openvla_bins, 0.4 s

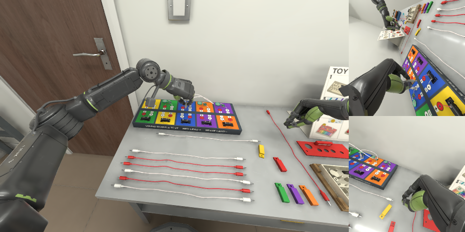R 405 27 464, -36 66 66, 13 -67 74, 0, tips 14 37 123, 18 49 125, 6 44 68, -10 41 61, -22 40 55. L 50 -56 571, 17 36 92, -98 -6 21, 0, tips 14 -38 125, 16 -59 126, 7 -44 64, -10 -42 57, -22 -41 52. Base. Head 6 42. Camera 467, 0 -74 -67

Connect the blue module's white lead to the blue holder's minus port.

128 128 128 128 128 128 0 128 128 128 128 128 128 128 128 128 128 128 128 128 128 128 118 145 155 144 136 142 0 128 128 128 128 128 128 128 128 128 128 128 128 128 128 128 128 128 128 128 128
